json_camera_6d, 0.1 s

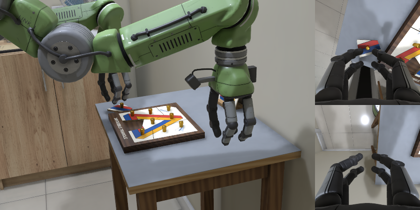R 148 57 794, 6 93 37, -30 -34 89, 20, tips 19 -18 147, 18 18 146, -18 17 146, -18 -17 146. L -128 -26 1198, 6 93 37, 64 25 -72, 19, tips 18 17 146, 18 -18 147, -18 -18 147, -18 18 147. Base. Camera 462, -6 -93 -37
{"right": {"position": [0.148, 0.057, 0.794], "rotation": [-0.953, 0.164, -0.254, -0.297, -0.342, 0.892], "gripper": 0.020, "thumb": [0.019, -0.018, 0.147], "index": [0.018, 0.018, 0.146], "middle": [-0.018, 0.017, 0.146], "ring": [-0.018, -0.017, 0.146]}, "left": {"position": [-0.128, -0.026, 1.198], "rotation": [0.762, -0.281, 0.583, 0.645, 0.246, -0.724], "gripper": 0.019, "thumb": [0.018, 0.017, 0.146], "index": [0.018, -0.018, 0.147], "middle": [-0.018, -0.018, 0.147], "ring": [-0.018, 0.018, 0.147]}, "base": [0.000, 0.000, 0.000]}

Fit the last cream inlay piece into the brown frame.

{"right": {"position": [0.148, 0.057, 0.794], "rotation": [-0.953, 0.164, -0.254, -0.297, -0.342, 0.892], "gripper": 0.020, "thumb": [0.019, -0.017, 0.147], "index": [0.018, 0.018, 0.146], "middle": [-0.018, 0.017, 0.146], "ring": [-0.018, -0.017, 0.146]}, "left": {"position": [-0.128, -0.021, 1.200], "rotation": [0.763, -0.281, 0.583, 0.644, 0.247, -0.724], "gripper": 0.020, "thumb": [0.018, 0.018, 0.146], "index": [0.018, -0.019, 0.147], "middle": [-0.018, -0.018, 0.146], "ring": [-0.018, 0.018, 0.146]}, "base": [0.000, 0.000, 0.000]}
